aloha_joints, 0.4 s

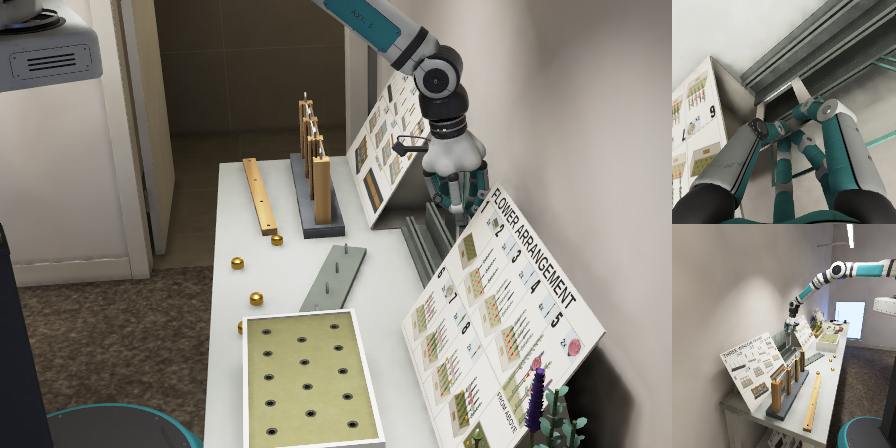R joints 37 75 53 5 41 -20, 667 -435 178, 20 -7 -98, 91 -34 21, 2, tips 0 -5 145, 29 -9 147, 7 9 147, -6 9 147, -29 -10 146. Torso joints 882. Base. Camera -77 -1439 784, 40 80 -45, 89 -45 -2
[0.642, 1.310, 0.921, 0.094, 0.708, -0.347, 0.01, 0.000, -0.005, 0.145, 0.029, -0.009, 0.147, 0.007, 0.009, 0.147, -0.006, 0.009, 0.147, -0.029, -0.010, 0.146, 0.882, 0.000, 0.000, 0.000]

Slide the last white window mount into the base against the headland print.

[0.642, 1.277, 0.948, 0.094, 0.713, -0.346, 0.00, 0.000, 0.005, 0.139, 0.029, -0.009, 0.147, 0.001, 0.002, 0.143, 0.000, 0.001, 0.141, -0.029, -0.010, 0.146, 0.882, 0.000, 0.000, 0.000]
